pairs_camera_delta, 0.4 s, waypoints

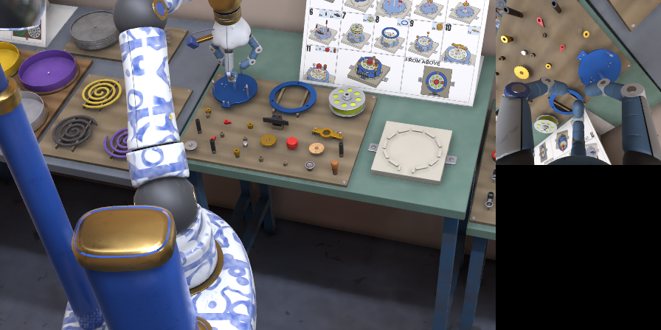R -27 -219 1907, 10 69 72, 14 -72 68, 26, tips 0 -26 132, 16 9 133, -16 9 133. Base. Camera 1317, -10 -69 -71

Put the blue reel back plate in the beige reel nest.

position x=-7 y=-11 z=+48 rotation rx=+1.1 ry=+6.8 rz=+7.0 grip=-6 thumb thumb_x=+0 thumb_y=+7 thumb_z=+0 index index_x=-1 index_y=-1 index_z=+0 middle middle_x=+1 middle_y=+0 middle_z=+0 | base forward=+0 left=+0 turn_left=+0.0
